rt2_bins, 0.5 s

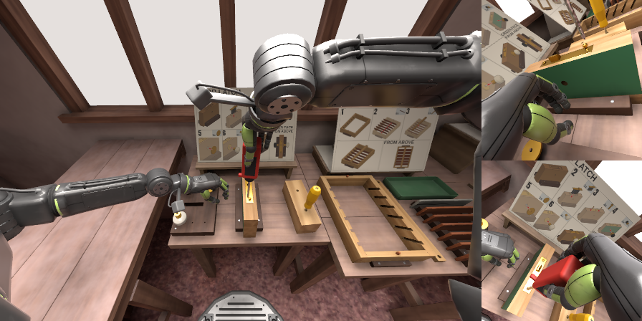R 400 -21 335, -5 3 -100, 100 5 -5, 35, tips 23 21 125, 20 72 126, 4 70 126, -13 66 122, -28 64 109. L 438 74 87, 2 -34 -94, -52 80 -30, 17, tips 15 -31 124, 24 -63 125, 7 -63 126, -10 -40 66, -21 -39 59. Base. Head 0 43. Camera 106 1 594, 72 0 -69, 0 -100 0

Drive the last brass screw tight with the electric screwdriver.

0 131 126 127 128 128 128 201 128 128 128 128 128 128 128 128 128 128 128 128 128 128 128 128 128 128 128 128 128 210 128 128 128 128 128 128 128 128 128 128 128 128 128 128 128 128 128 128 128 128
